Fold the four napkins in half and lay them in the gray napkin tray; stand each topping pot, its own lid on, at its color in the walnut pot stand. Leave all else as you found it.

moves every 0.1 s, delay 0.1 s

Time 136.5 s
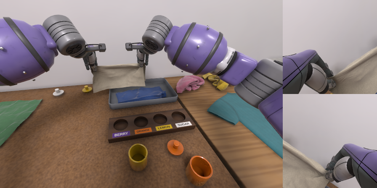C535 R500548386493594534482465592000t514546624i522555626m504556625r487548622e570531310 L449548376493594534518535408000t516462624i521450625m504455624r487453622e407523279 E488535

R526503517506500501500e518505493 L526503517506500501500
R526507517506501501500e517507493 L526506517506500501500
R526506517506501501500 L526506517506500501500
R523506515505500501500 L523506516505500501500
R520505514504500501500 L520505514504500501500
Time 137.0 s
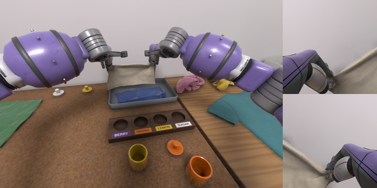C535 R514551396492590544483456588000t514546624i522555626m504556625r487548622e579534307 L463550386491590543517544412000t516462624i521450625m504455624r487453622e419526286 E488535

R518505512504500501500 L517505512504500500500
R514504510 L514505510504500500500
R511503507502500500500 L510503507503500501500
R508502505502500500500 L507502505
R504501503 L504501503501500500500
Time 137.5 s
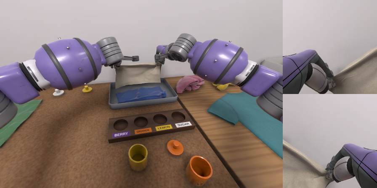C535 R522553401491587548483451585000t514546624i522555626m504556625r487548622e583537305 L470552392490587549517550415000t516462624i521450625m504455624r487453622e428529290 E488535

hold
hold
hold
hold
hold
